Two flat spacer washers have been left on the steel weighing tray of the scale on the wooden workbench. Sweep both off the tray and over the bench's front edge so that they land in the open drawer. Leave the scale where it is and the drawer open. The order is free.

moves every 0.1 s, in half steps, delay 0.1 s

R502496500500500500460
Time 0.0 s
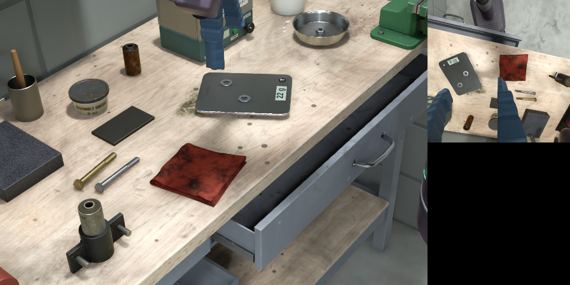C538 R491682542501600500467500406116e539571536

R503498508500504502460
R504500518503510504460
R507504533503520508460
R508506547504528512460
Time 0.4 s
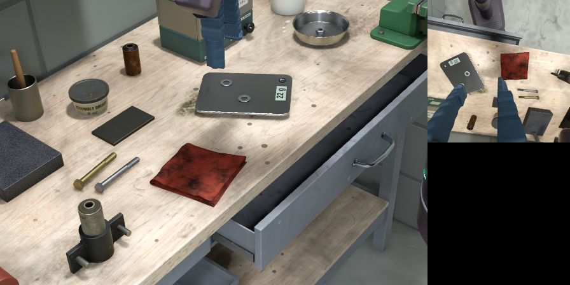C538 R491683546498600502459501409065e541571538

R510510557504532516460
R512514557504534516460
R510514557502534516472
R510518555502534516500
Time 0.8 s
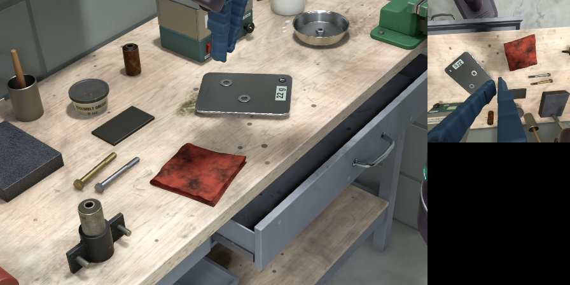C538 R493686559488599505438497422000e547571544

R512520555502534516500
R511520553502534518500
R513522551500534518500
R511524551498534518500
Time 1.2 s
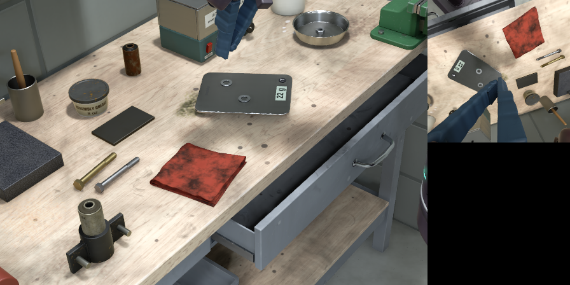C538 R495692571478597510421488440000e552573550

R513528549498534518500
R512528547498532518500
R510528547496532519500
R512534545496532519500
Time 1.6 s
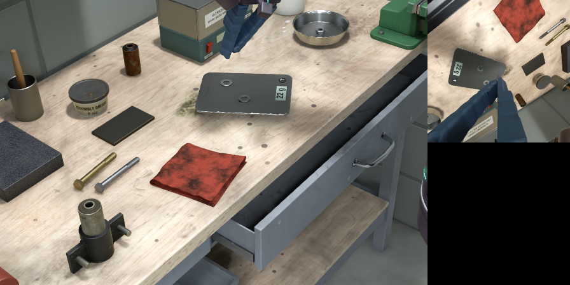C538 R496698582468594514411475462000e555578557

R514538541496532519500
R513536539495530521500
R511540537493532521500
R513542533493530521500
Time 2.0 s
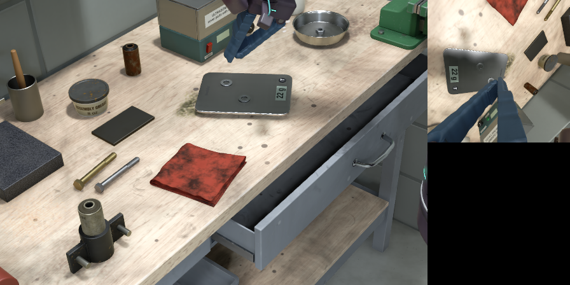C538 R499708590459589518409461486000e558586565

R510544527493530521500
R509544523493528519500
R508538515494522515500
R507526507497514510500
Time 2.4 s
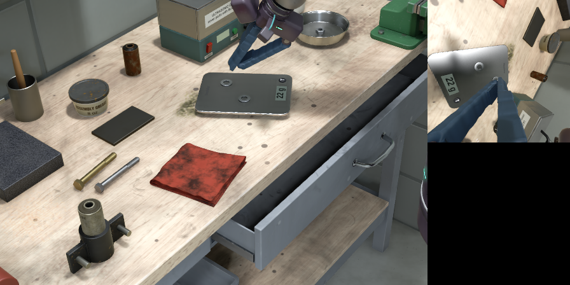C538 R500718596450584522415448508000e560596574

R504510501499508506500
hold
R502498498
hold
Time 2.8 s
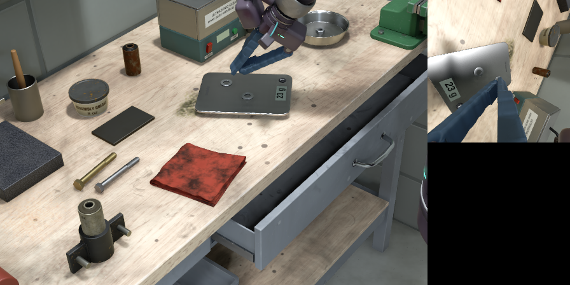C538 R501719596449583523416446510000e561599575

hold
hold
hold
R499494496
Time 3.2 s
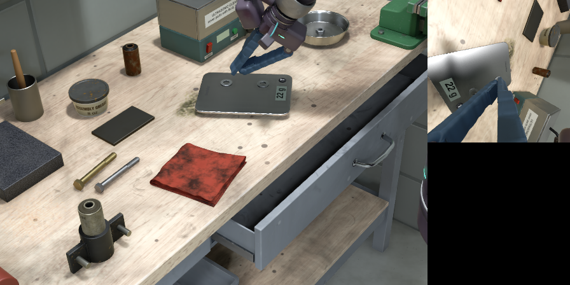C538 R501719596449583523416446510000e561599575

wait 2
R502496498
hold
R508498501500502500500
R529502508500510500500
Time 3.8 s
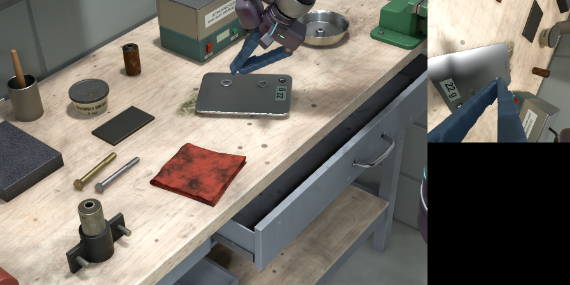C538 R501719596449583523416446510000e561598575

R553510519500520498500
R572524527500530498500
R578538528500534498500
R561540520500530498500
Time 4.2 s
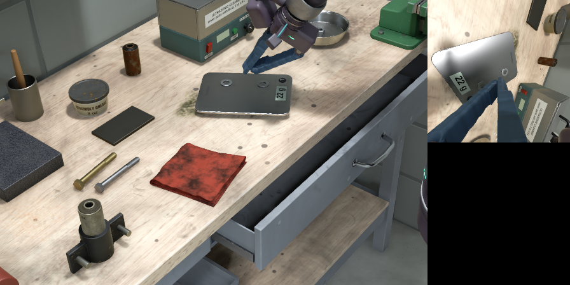C538 R513723601454584530419447525000e563601575

R536536511500522498500
R516528502
R506516499
R502504498
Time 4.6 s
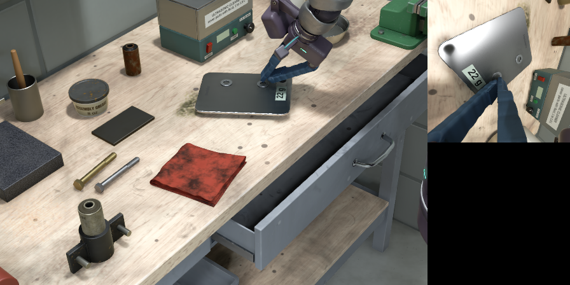C538 R519731604459584535422447535000e562606576

R501504496
hold
hold
R502506488
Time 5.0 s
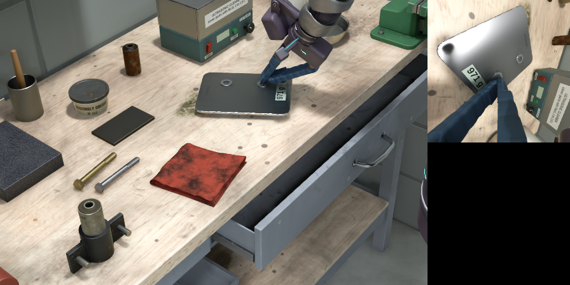C538 R519731604459584536423447535000e561607576

R503510479500498498500
R505510463497496496500
R509510448495494493500
R513510436492492485500
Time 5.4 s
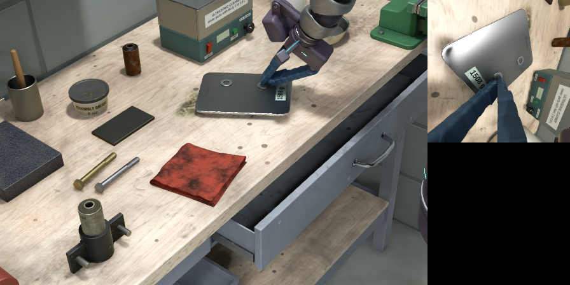C538 R520731598459584535421448533000e560606573

R516510425489492479500
R519510417487492476500
R522510412486492472500
R528510411486492470500
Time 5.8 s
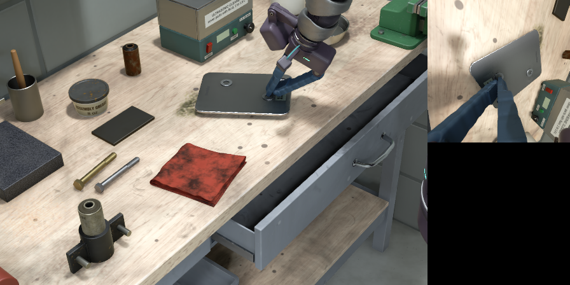C538 R523731583472593526412465532000e551599559

R536508410488492471500
R542502411491490475500
R543494417493490481500
R531494447496494488500
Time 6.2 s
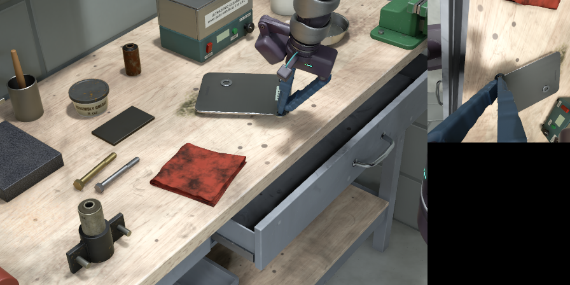C538 R530731568486597519406481529000e545595543

R515496480497498494500
hold
hold
hold
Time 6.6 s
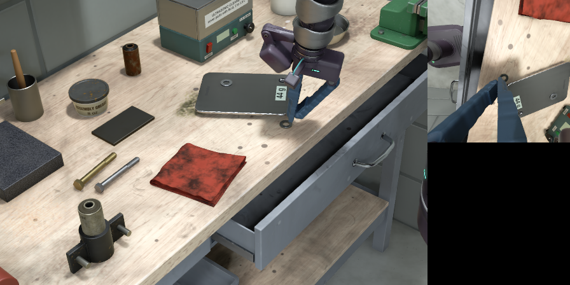C538 R533730564490598518405485528000e545595541

hold
hold
hold
R502498502500514502500
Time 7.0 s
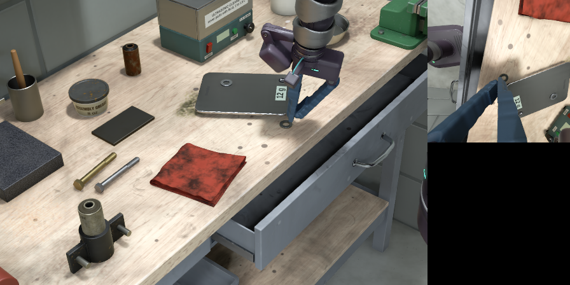C538 R533730564490598518405485528000e545595541

R503498504500528502500
R503498504502534502500
R503498504502536502500
R505498503503538504500
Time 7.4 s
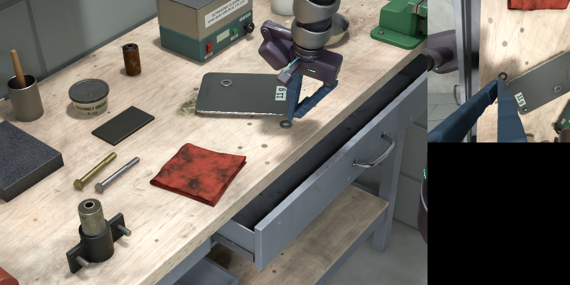C538 R533730565493598521415483549000e542595537

R505500503505538503500
R504502501505536503500
R502502502505538503500
R500502502505538503500
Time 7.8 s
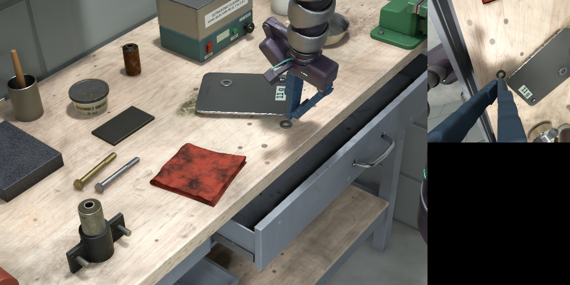C538 R533731566496597525430480568000e539598530

R498502502505536505500
R498502500505534505500
R500502500505528505500
R502500500503516504500
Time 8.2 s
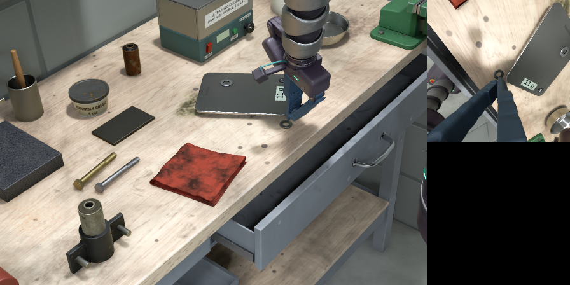C538 R533732566500596529451475584000e535601522

R502498500
hold
R502498500500500500500
R502498500500498500500
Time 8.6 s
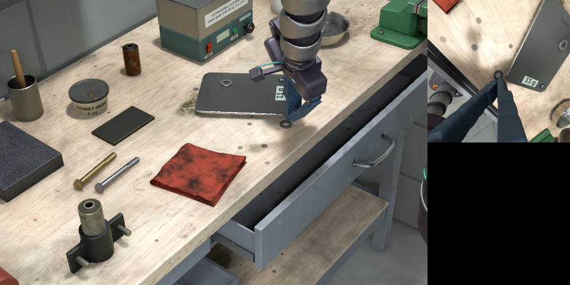C538 R533732566501596530456474586000e535602522

R501504504498490498500
R501512506498482498500
R503516506498486498500
R504516501498494500500
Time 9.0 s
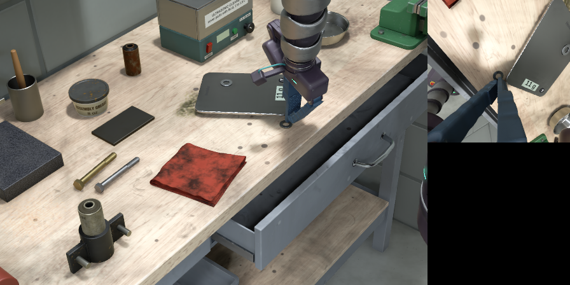C538 R533735567500596528448476582000e535603527

R506512497496492499500
R511512492493486495500
R522512483489484491500
R535514473486484488500
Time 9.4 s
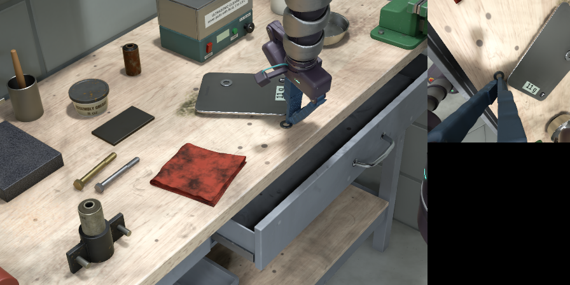C538 R534735566499597523439481577000e537601533

R544514466488484487500
R551514459490482487500
R551514459490482489500
R547512463492484489500
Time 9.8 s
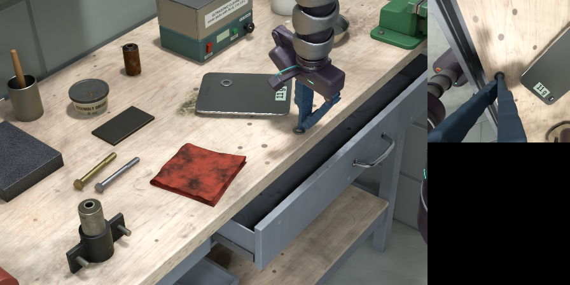C538 R541735559501598517430488570000e540599535

R540510470495482491500
R531504476497482492500
R517482490500486498500
R495454511505490505500
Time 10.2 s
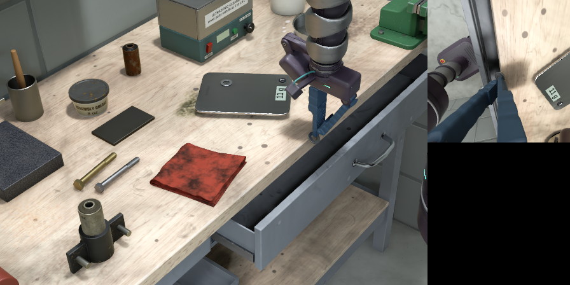C538 R546732555500599516421490561000e543598535

R473446536508492511500
R448452560508490515500
R435464571508488517500
R434474576510488517500
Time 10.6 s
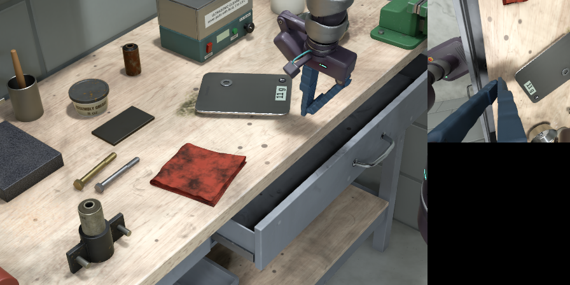C538 R535724568488597521418478554000e549590540

R434484576512488516500
R430488578513488518500
R432494578513490518500e509518569
R432498576513490518500e510524571
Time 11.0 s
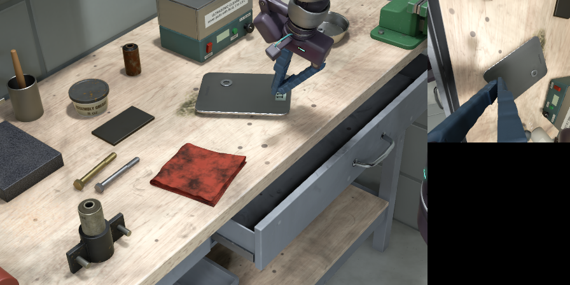C538 R519723585475593527418465545000e550592552

R432500578515488520500e509532569
R432504578515488520500e510540571
R435508573513490518500
R435510571515490518500
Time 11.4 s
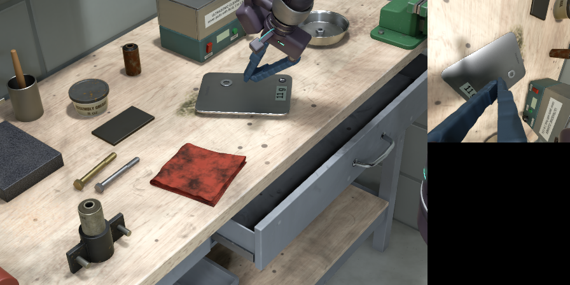C538 R505724599463587531419453535000e550599566

R449514555512492516500
R467510537508494513500
R484502518505496507500
hold
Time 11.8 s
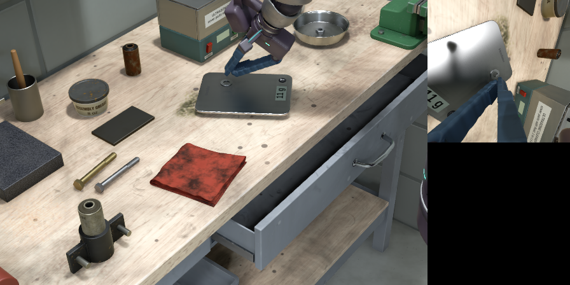C538 R497727609455582534421445528000e551606575

hold
hold
hold
R499498496
R499498494
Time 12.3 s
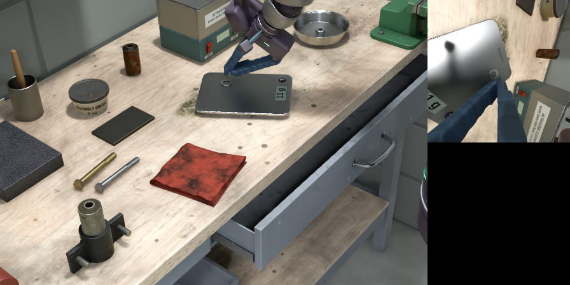C538 R497727608454582534422444528000e552607575

hold
hold
hold
R501506496
R501516492
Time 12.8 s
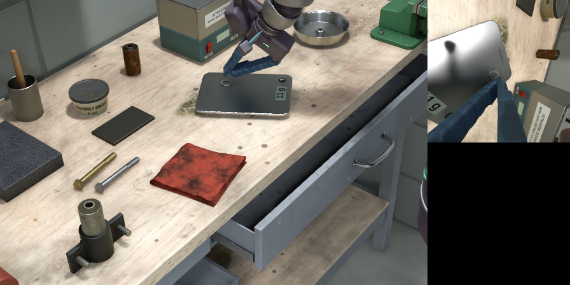C538 R497728608454582534422444528000e551607575

R501518494
R501514496
R507508491
R516510482500498498500
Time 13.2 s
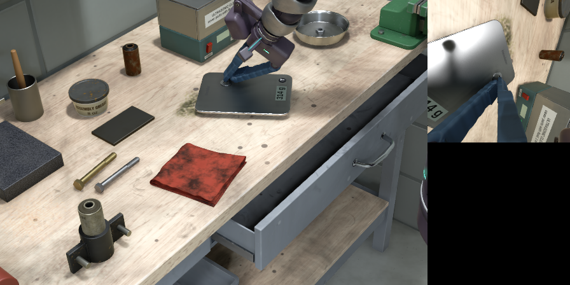C538 R497731607453581535422444528000e551610576

R526510472
R535510463497498494500
R548510449495498493500
R555510442495498491500
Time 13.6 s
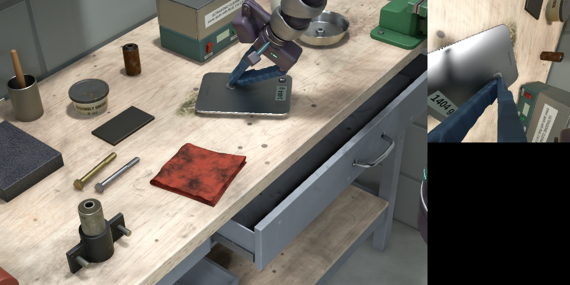C538 R502731601453582534422444527000e554609574

R560510437494498487500
R565512431489498481500
R567512428486498472500
R569510428483500464500
